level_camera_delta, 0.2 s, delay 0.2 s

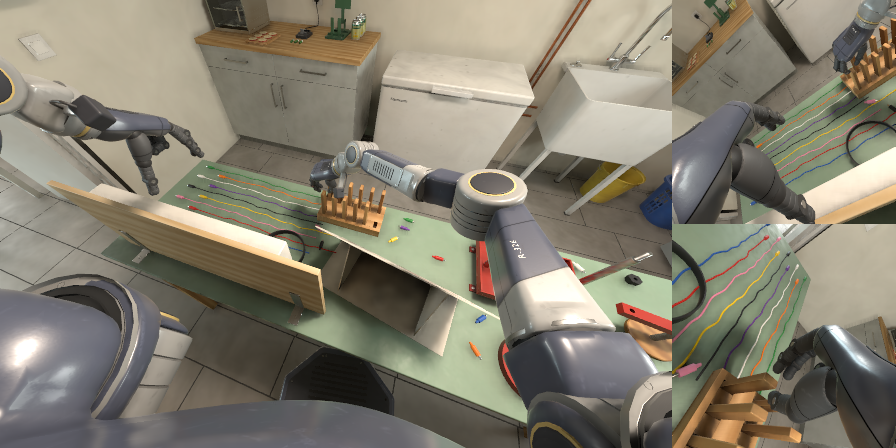R -39 553 547, 4 96 26, -94 -5 33, 20, tips 15 29 125, 23 64 126, 6 64 125, -10 40 66, -21 39 60. L -317 297 349, 0 100 0, -33 0 -95, 96, tips 15 12 123, 23 -106 124, 6 -106 125, -10 -40 66, -21 -39 60. Base. Camera 1469, 0 81 58, 100 0 0

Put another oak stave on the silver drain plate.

R497511499500499500501t500500500i500501500m500499500r500500499l500500500 L499500500t500500500i500500500m500500500l500500500 B500500500
